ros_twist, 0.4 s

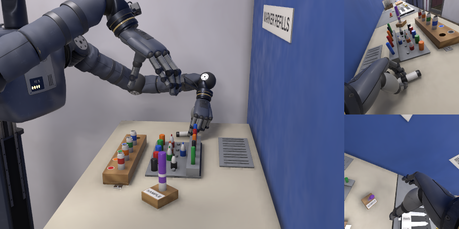R 580 -131 324, 0 0 -100, 100 0 0, 96, tips 15 -12 123, 21 106 124, 4 106 125, -13 107 122, -28 104 102. L 486 383 18, -27 -14 -95, -46 89 0, 17, tips 15 -30 125, 24 -62 126, 6 -63 125, -10 -40 66, -21 -39 59. Base. Camera 945 -867 517, -38 87 -31, 92 39 -1

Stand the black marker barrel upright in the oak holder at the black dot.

right_twist: {linear: {x: 0.000, y: 0.000, z: 0.000}, angular: {x: 0.00, y: 0.00, z: 0.00}}
right_gripper: {position: 0.096}
right_thumb: {thumb_x: 0.000, thumb_y: 0.000, thumb_z: 0.000}
right_index: {index_x: 0.000, index_y: 0.000, index_z: 0.000}
right_middle: {middle_x: 0.000, middle_y: 0.000, middle_z: 0.000}
right_ring: {ring_x: 0.000, ring_y: 0.000, ring_z: 0.000}
right_little: {little_x: 0.000, little_y: 0.000, little_z: 0.000}
left_twist: {linear: {x: 0.001, y: 0.000, z: 0.008}, angular: {x: 0.00, y: 0.00, z: 0.00}}
left_gripper: {position: 0.002}
left_thumb: {thumb_x: 0.001, thumb_y: -0.008, thumb_z: -0.002}
left_index: {index_x: -0.001, index_y: 0.003, index_z: 0.000}
left_middle: {middle_x: 0.000, middle_y: 0.004, middle_z: 0.000}
left_ring: {ring_x: 0.000, ring_y: 0.000, ring_z: -0.013}
left_little: {little_x: 0.001, little_y: 0.000, little_z: -0.011}
cmd_vel: {linear: {x: 0.000, y: 0.000}, angular: {z: 0.000}}
